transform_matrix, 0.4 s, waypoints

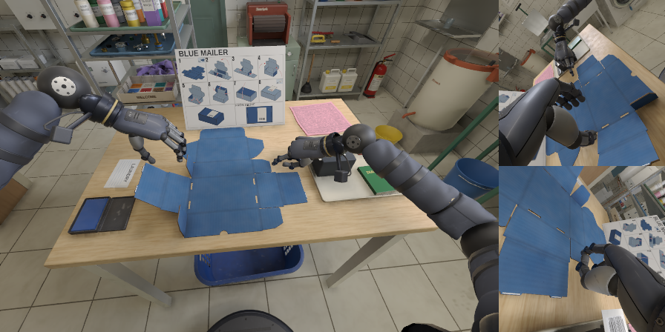R 565 -187 39, 29 6 -96, 34 92 16, 0, tips 33 78 95, 28 110 121, 5 40 64, -10 37 59, -22 38 55. L 502 175 170, 5 -8 -100, -1 100 -8, 55, tips 15 -12 124, 21 -83 125, 4 -81 125, -12 -82 122, -28 -84 109. Base. Camera 129 -7 534, 67 -5 -74, -8 -100 0
right matrix: -0.894 0.344 0.288 0.565 0.376 0.925 0.061 -0.187 -0.245 0.163 -0.956 0.039; gripper: 0.000; thumb: 0.033 0.078 0.095; index: 0.028 0.110 0.121; middle: 0.005 0.040 0.064; ring: -0.010 0.037 0.059; little: -0.022 0.038 0.055
left matrix: -0.999 -0.012 0.053 0.502 -0.016 0.996 -0.083 0.175 -0.052 -0.084 -0.995 0.170; gripper: 0.055; thumb: 0.015 -0.012 0.124; index: 0.021 -0.083 0.125; middle: 0.004 -0.081 0.125; ring: -0.012 -0.082 0.122; little: -0.028 -0.084 0.109
base: 0.000 0.000 0.000

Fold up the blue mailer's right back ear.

right matrix: -0.884 0.355 0.303 0.567 0.388 0.920 0.055 -0.195 -0.259 0.166 -0.951 0.000; ring: -0.010 0.037 0.058
left matrix: -0.998 -0.013 0.053 0.503 -0.018 0.996 -0.088 0.175 -0.052 -0.089 -0.995 0.170; gripper: 0.043; thumb: 0.015 -0.019 0.124; index: 0.021 -0.076 0.125; middle: 0.004 -0.076 0.125; ring: -0.012 -0.078 0.122; little: -0.028 -0.080 0.109
base: 0.000 0.000 -0.001
